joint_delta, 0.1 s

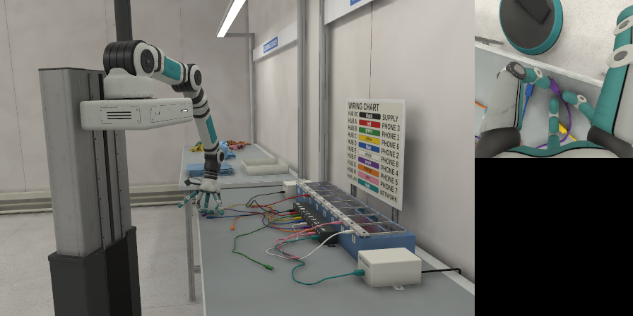R joints -86 89 60 6 50 9, 73 518 860, -10 -31 -94, 28 90 -33, 30, tips 0 -23 132, 113 -37 129, 14 18 132, -14 19 133, -112 -37 129. Torso joints 994. Base. Camera 677 -1050 1366, -27 95 -16, 96 27 -3

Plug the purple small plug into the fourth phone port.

R500511489499497495501t500501501i500500500m500500501r500500500l500500500
